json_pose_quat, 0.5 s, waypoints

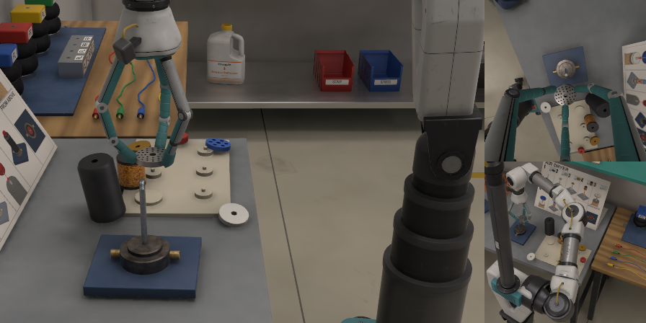R 452 296 169, 0 0 -100, 80 -60 0, 42, tips 0 -27 199, 24 14 199, -24 14 199. Base. Camera 248 1170 606, 8 -89 -45, -99 -10 2
{"arm": {"position": [0.452, 0.296, 0.169], "rotation": [0.001, 0.895, 0.445, -0.003], "gripper": 0.042, "thumb": [0.000, -0.027, 0.199], "index": [0.024, 0.014, 0.199], "middle": [-0.024, 0.014, 0.199]}, "base": [0.000, 0.000, 0.000]}

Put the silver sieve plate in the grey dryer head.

{"arm": {"position": [0.454, 0.310, 0.177], "rotation": [0.000, 0.906, 0.424, 0.001], "gripper": 0.028, "thumb": [0.000, -0.020, 0.197], "index": [0.015, 0.009, 0.196], "middle": [-0.014, 0.008, 0.197]}}
